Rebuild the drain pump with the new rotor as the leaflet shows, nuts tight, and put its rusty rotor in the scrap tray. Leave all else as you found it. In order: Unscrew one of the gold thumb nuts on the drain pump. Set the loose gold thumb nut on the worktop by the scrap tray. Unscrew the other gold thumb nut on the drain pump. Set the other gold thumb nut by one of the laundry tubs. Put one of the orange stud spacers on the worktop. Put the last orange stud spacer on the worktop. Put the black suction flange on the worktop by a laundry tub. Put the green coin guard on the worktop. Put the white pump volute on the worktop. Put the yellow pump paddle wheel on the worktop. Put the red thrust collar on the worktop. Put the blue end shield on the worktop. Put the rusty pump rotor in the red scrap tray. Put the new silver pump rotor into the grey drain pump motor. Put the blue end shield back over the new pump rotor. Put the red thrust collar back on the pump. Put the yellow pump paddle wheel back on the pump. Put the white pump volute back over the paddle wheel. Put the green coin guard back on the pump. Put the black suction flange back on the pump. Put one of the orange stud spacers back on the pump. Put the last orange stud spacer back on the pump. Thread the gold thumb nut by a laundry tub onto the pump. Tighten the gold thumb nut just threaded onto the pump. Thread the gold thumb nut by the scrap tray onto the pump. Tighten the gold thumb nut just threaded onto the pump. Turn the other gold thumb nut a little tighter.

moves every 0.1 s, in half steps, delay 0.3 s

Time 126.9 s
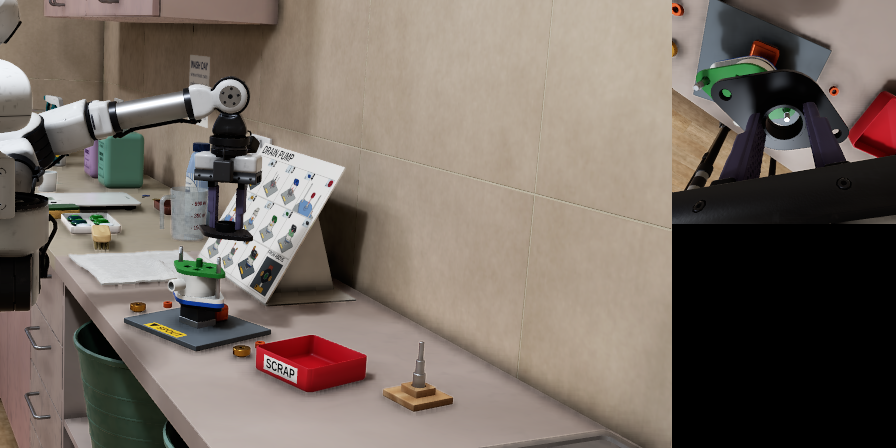C510 R458585685500600500599500485035e370549671

R589556484
R587558484
R581564486
R569574489
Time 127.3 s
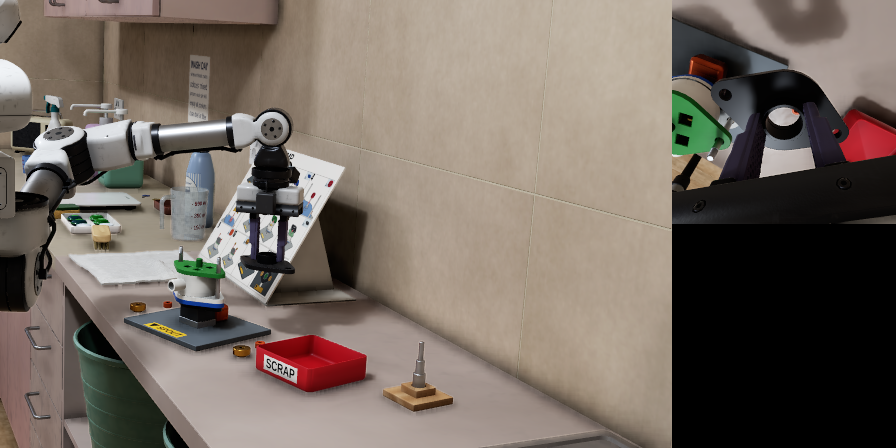C510 R477598681499600500599501485035e387554675

R544584493
R518588498
R504572501
R500552500
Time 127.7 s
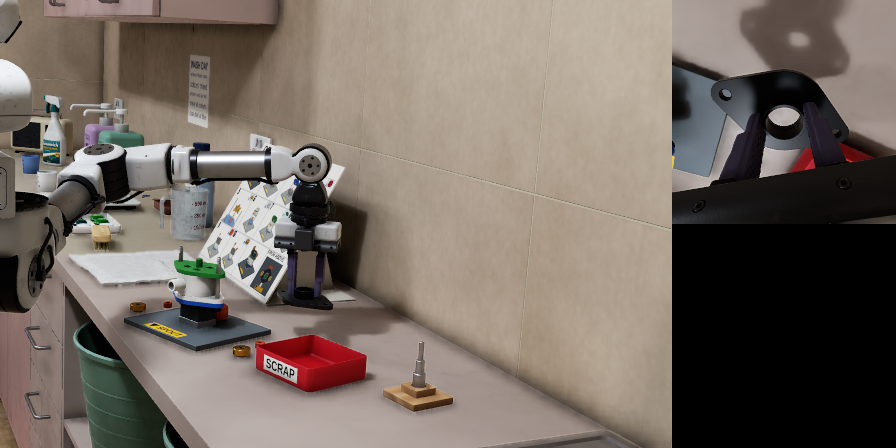C510 R493613678499600500599501485035e403560676

R498534500
R498522500
R500512500
hold
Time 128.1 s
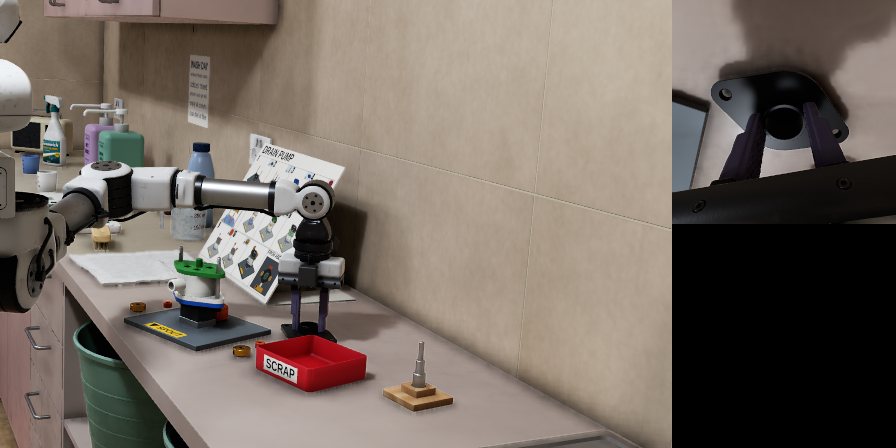C510 R494627678500600500599500485035e405568677

hold
R500504500500500500515
R500502500
hold
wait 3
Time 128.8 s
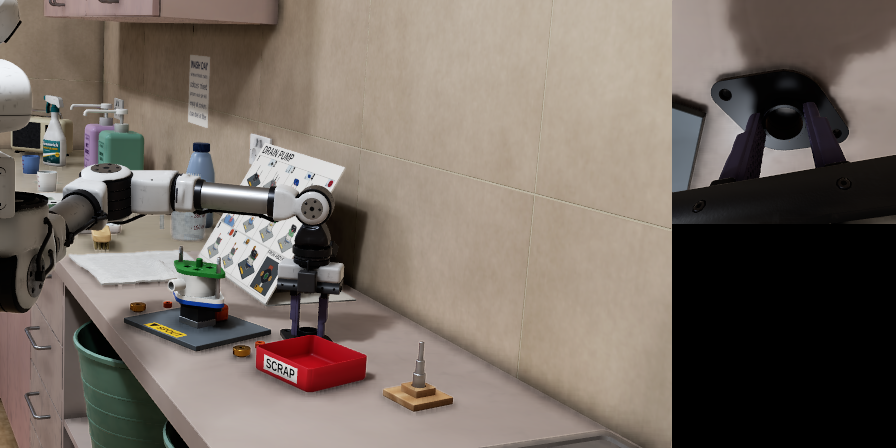C510 R494629678500600500599500485035e405569678

hold
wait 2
R500480500
R500458500
R500430500
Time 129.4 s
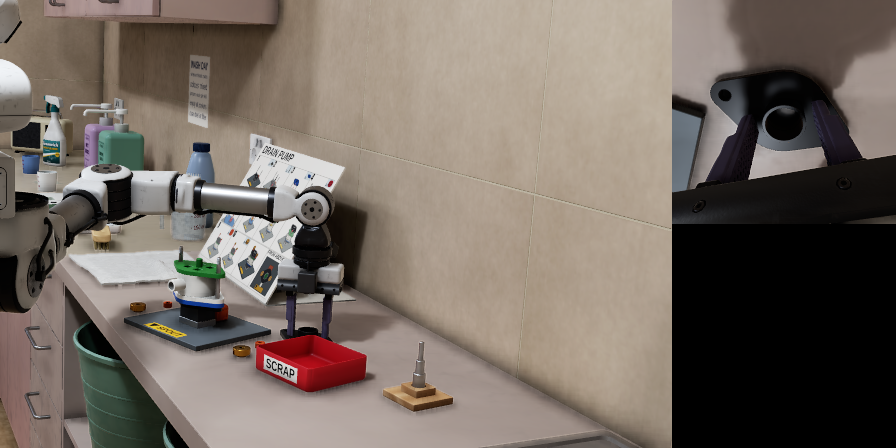C510 R494629678500600500599500485050e405569678

R496410501
R476404504e480460493
R452412508500500500475e458464496
R425436515e432474501
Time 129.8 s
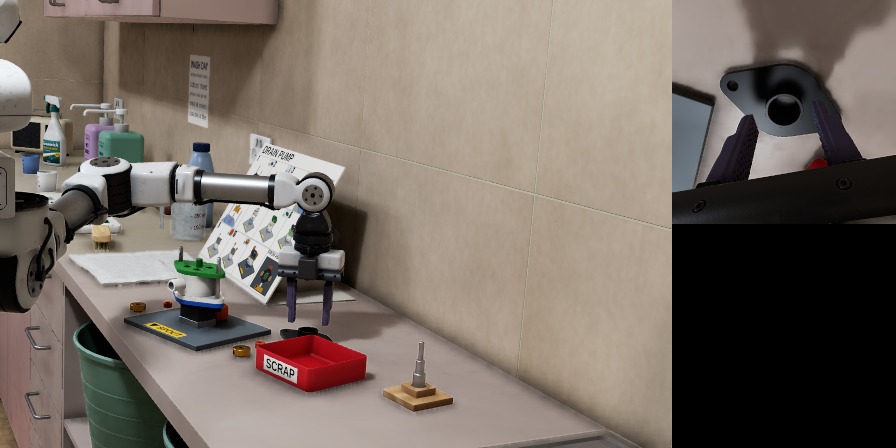C510 R494620678500600500599500485050e405565677

R405460518
R395472518
R393476519
R393478519
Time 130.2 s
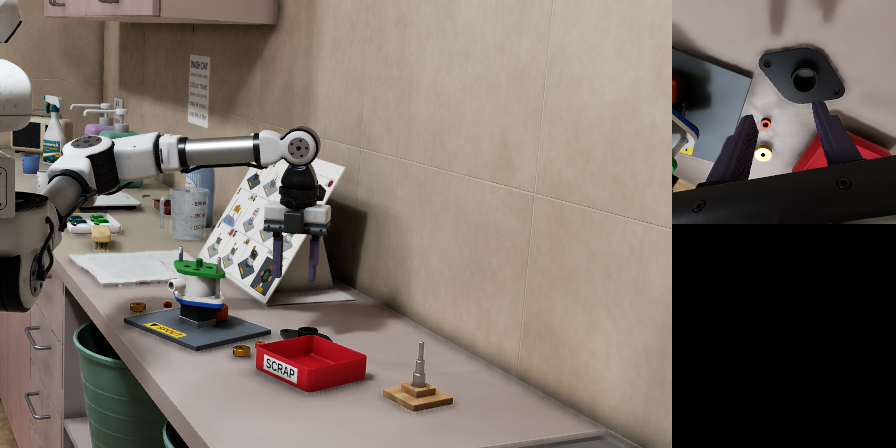C510 R485602680500600500599500485050e396557676

R396478520
R405480518
R419488514
R449504509
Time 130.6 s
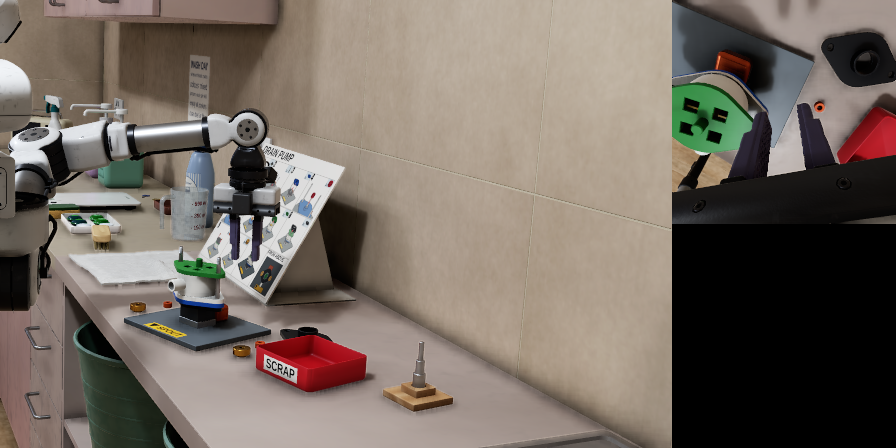C510 R462596684500600500599500485025e374555674

R475518506
R493516504
R498506500
hold
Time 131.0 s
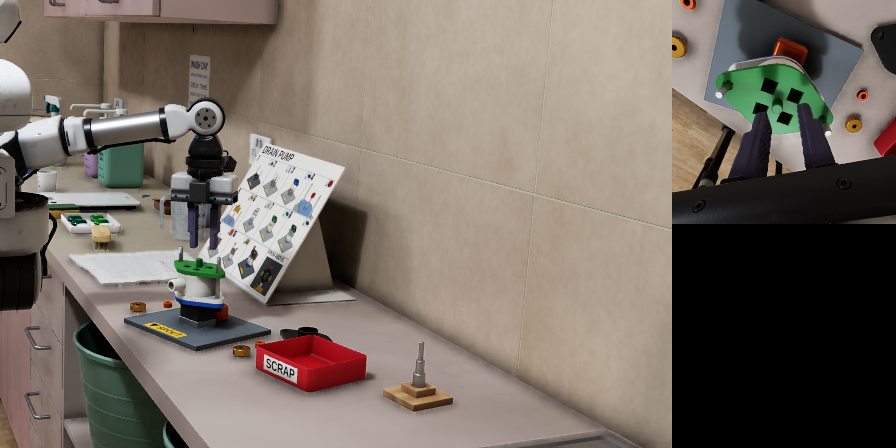C510 R445594687501600500599500485025e359556671

hold
R500512500
R500522500
R500524500
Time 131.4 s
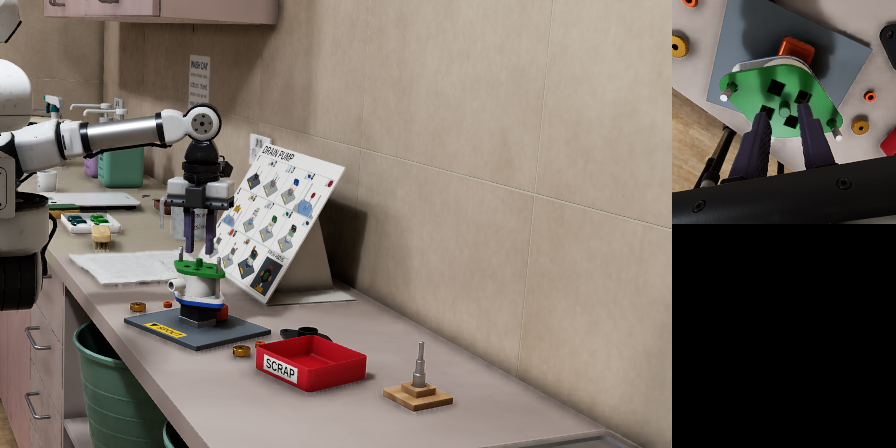C510 R443596687500600500599500485025e357557671

R500520500500500500475
R500512500
R500506500
hold
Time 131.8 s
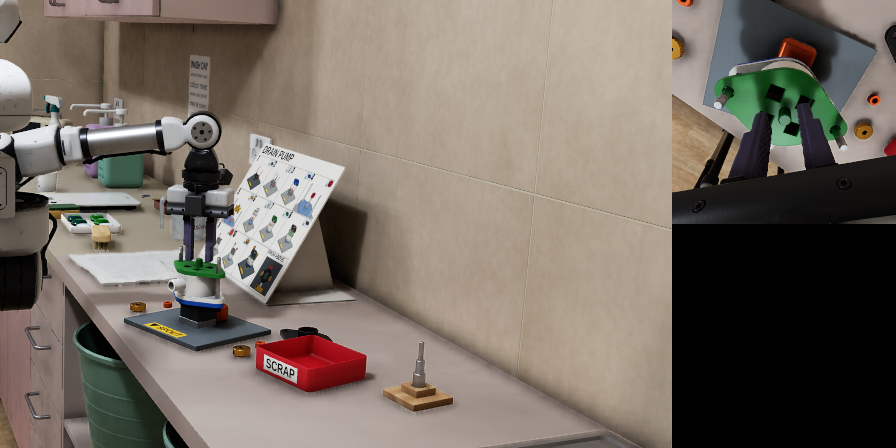C510 R443600687500600500599500485025e357558671

hold
hold
hold
hold
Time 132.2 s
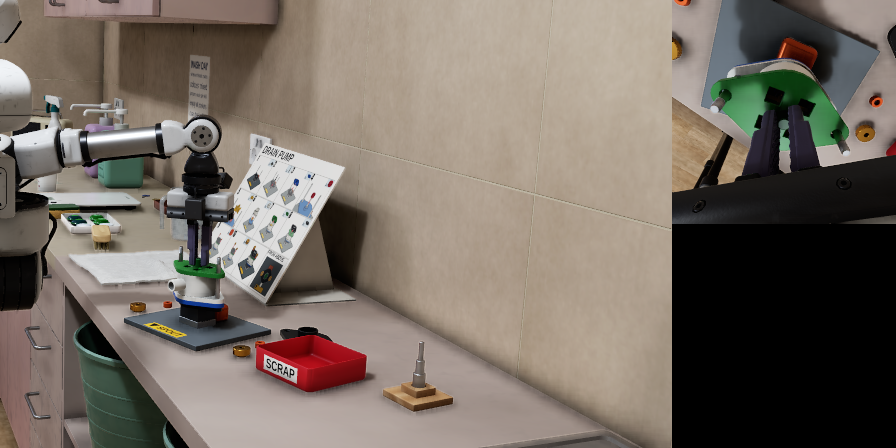C510 R443601687500600500599500485010e357559671

R500488500
R500472500
R500454500
R500444498
R501440496
R503446489
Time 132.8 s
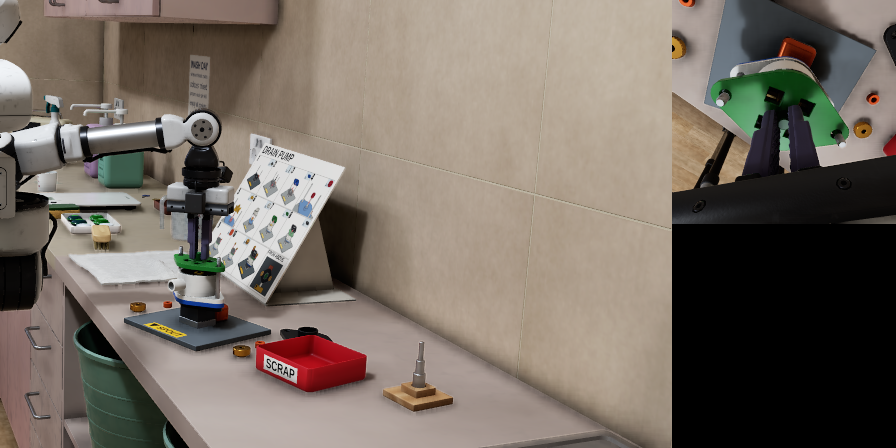C510 R443597687500600500599500485010e357558671

R507470469
R511500446
R514518424e500502502
R517526411
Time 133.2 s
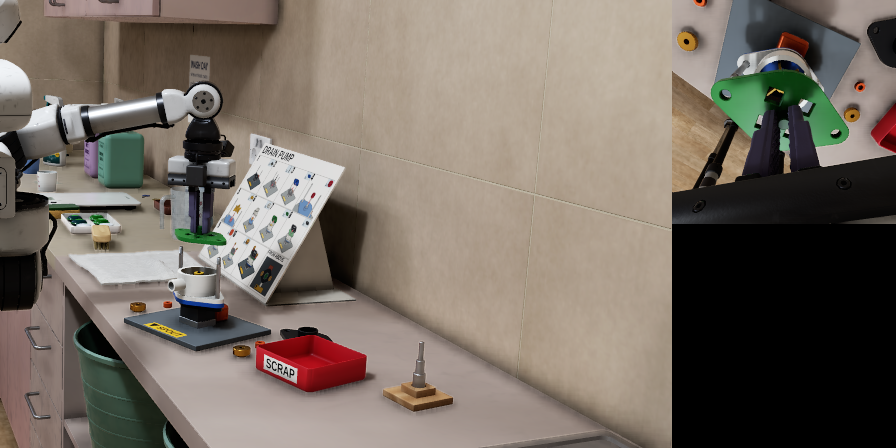C510 R444585685500600500599500485010e359552669

R517530405
R519528402
R519528402
R517532405
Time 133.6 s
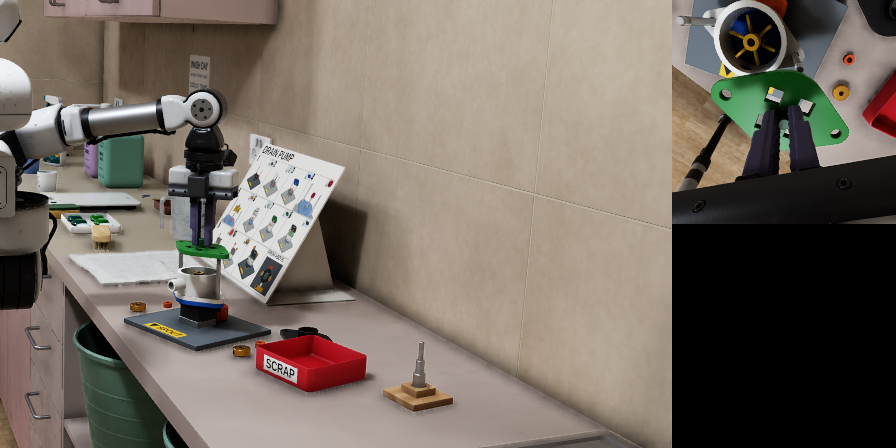C510 R447590668500600501599500485010e359551669

R515546414e535518518
R514560424e542542529
R512578448e533542525
R507590471e521536517
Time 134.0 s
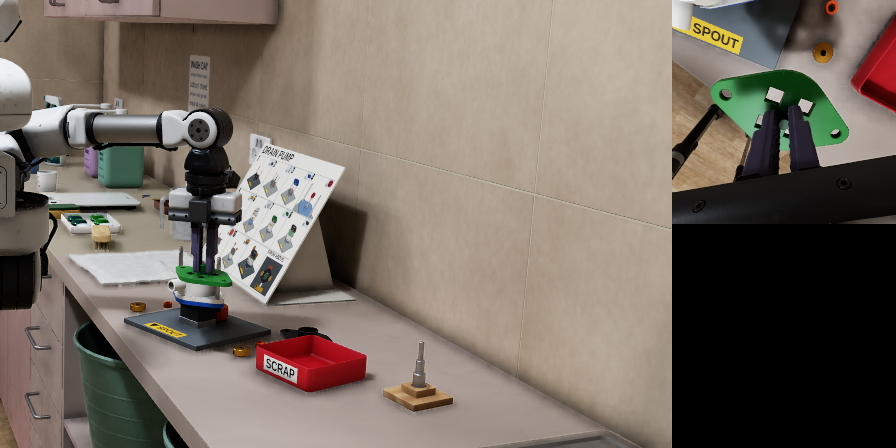C510 R451596648500600501599500485010e364548669

R503592487
R501586496
R500566500
R498546500
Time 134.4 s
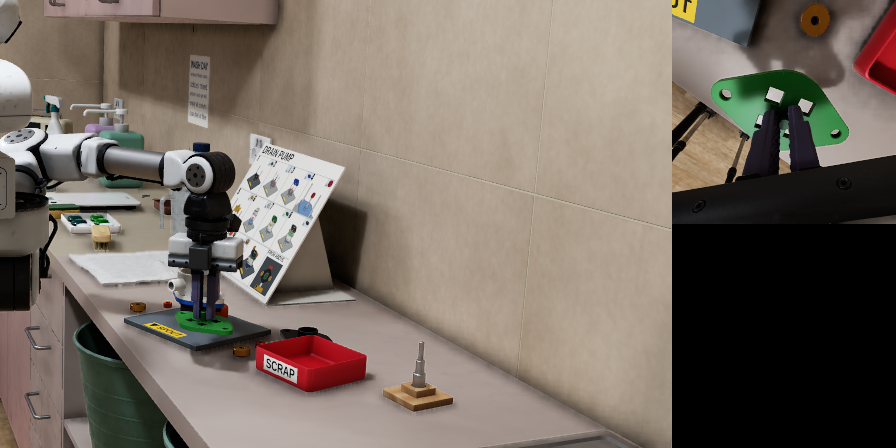C510 R453614638500600500599500485010e371556674

R500530502
R500520502
R500510500
hold
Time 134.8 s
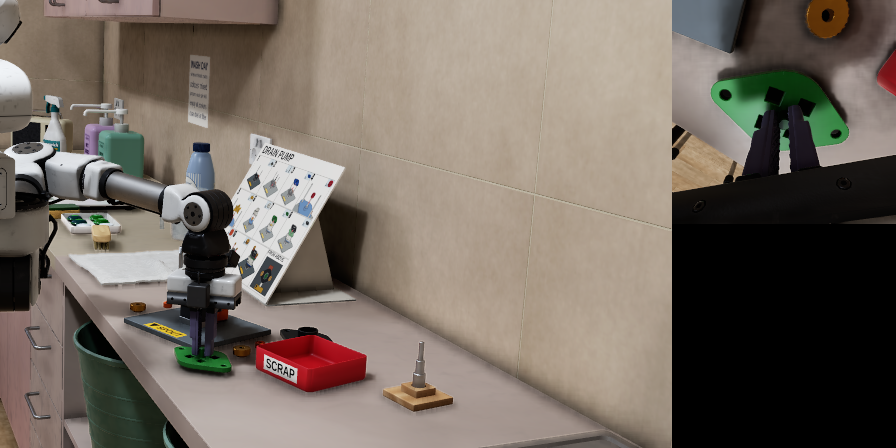C510 R453627637500600500599500485010e372562676

hold
R500506500500500500515
R500502500
hold
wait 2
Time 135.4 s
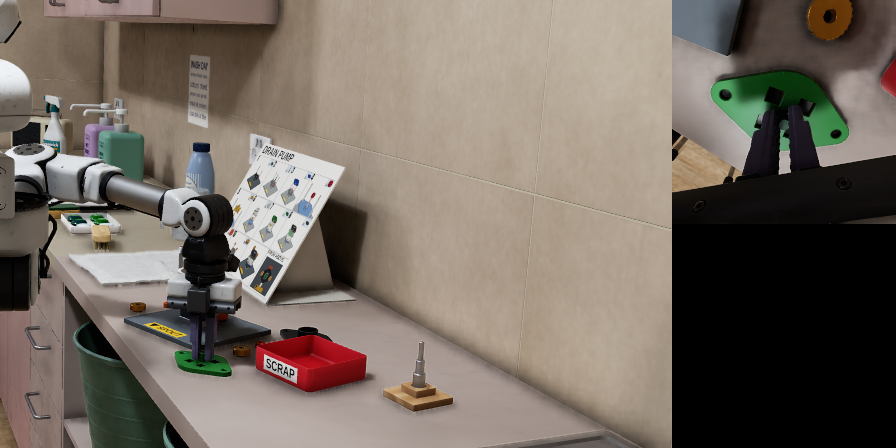C510 R453628638500600500599500485010e373563676

R500482500
R500464500
R499440502
R498424509e487474491
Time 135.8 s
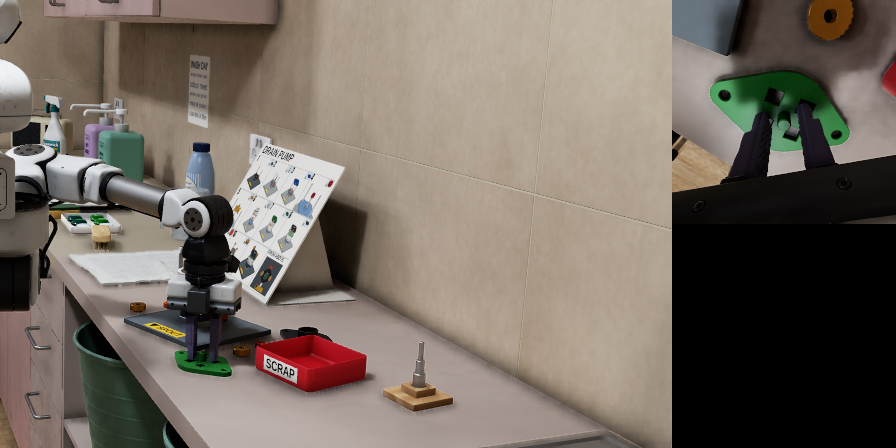C510 R453629637500600500599500485025e373563676

R493422531e477484491
R489432556498500500540e467492490
R486444576498500500540
R484452584500500500540
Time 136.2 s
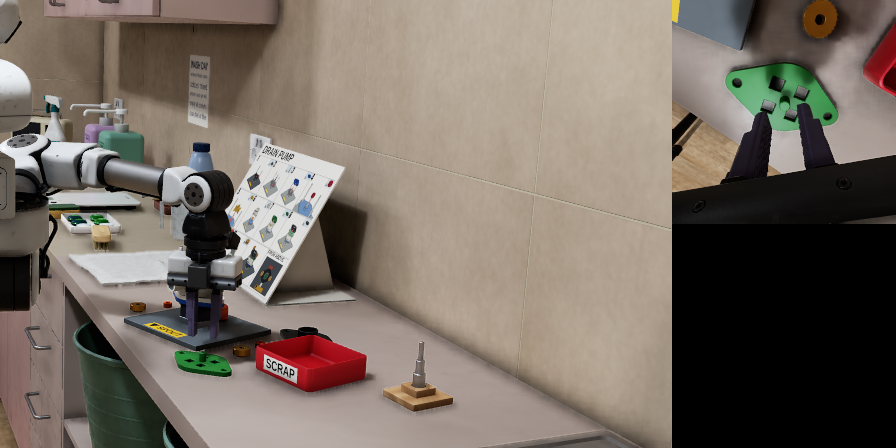C510 R453617638500600501599500485025e371558675

R483454589502500500540
R484456591502500500540
R484456591500500500539
R483458589
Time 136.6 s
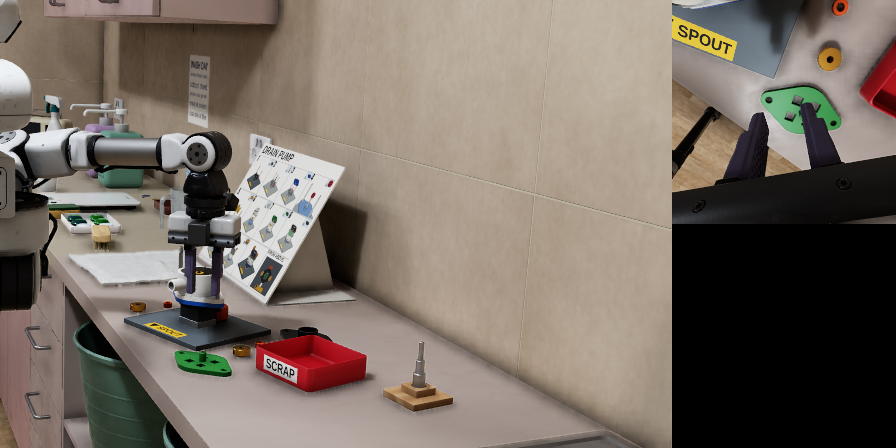C510 R450604653500600500599500485038e363557673

R485470586502500501500
R485488580
R489520563
R492544541
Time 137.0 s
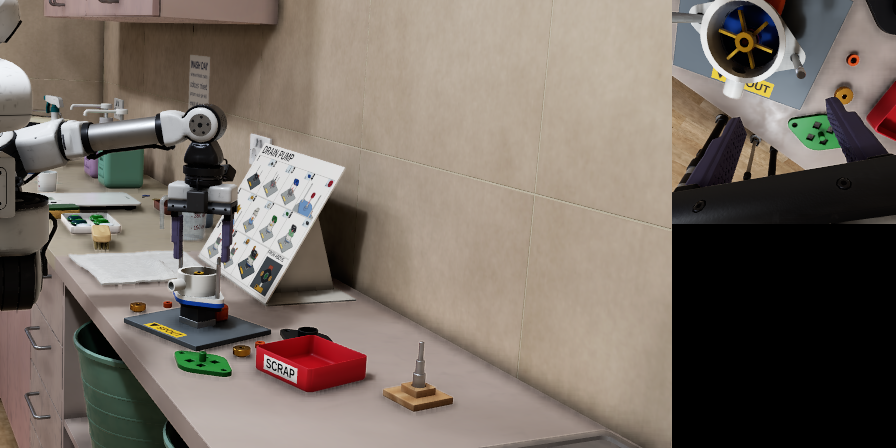C510 R446594673501600499599499485081e359556671

R495546520e494532508
R500534506
R500518502
R500506500
